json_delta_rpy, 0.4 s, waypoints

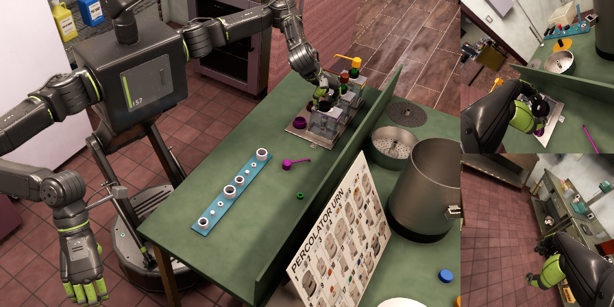R 541 -396 264, 1 0 -100, 93 -37 1, 50, tips 15 14 124, 21 79 125, 4 80 125, -12 80 122, -27 82 109. L 415 458 216, 0 0 -100, -29 -96 0, 34, tips 15 -22 124, 24 -71 125, 6 -70 125, -10 -43 56, -22 -42 51. Base. Camera 1016 -423 1066, -54 43 -73, 63 78 -1

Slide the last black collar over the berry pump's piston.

{"right": {"position": {"x": 0.3, "y": -0.4, "z": -0.3}, "grip": 0.53, "thumb": {"thumb_x": 0.1, "thumb_y": 0.6, "thumb_z": 0.3}, "index": {"index_x": 0.0, "index_y": -0.6, "index_z": 0.1}, "middle": {"middle_x": 0.0, "middle_y": -0.3, "middle_z": 0.0}, "ring": {"ring_x": 0.0, "ring_y": 0.7, "ring_z": 0.0}, "little": {"little_x": 0.0, "little_y": 0.1, "little_z": 0.0}}, "left": {"position": {"x": -31.1, "y": 65.9, "z": 33.7}, "rotation": {"roll": 0.1, "pitch": -0.1, "yaw": 2.8}, "grip": 0.20, "thumb": {"thumb_x": 1.0, "thumb_y": -16.0, "thumb_z": -4.0}, "index": {"index_x": -1.8, "index_y": 8.1, "index_z": -1.8}, "middle": {"middle_x": -0.2, "middle_y": 6.4, "middle_z": -1.9}, "ring": {"ring_x": -0.2, "ring_y": -0.3, "ring_z": -0.3}, "little": {"little_x": 0.8, "little_y": 1.3, "little_z": 1.1}}, "base": {"forward": -0.5, "left": 0.3, "turn_left": 0.0}}
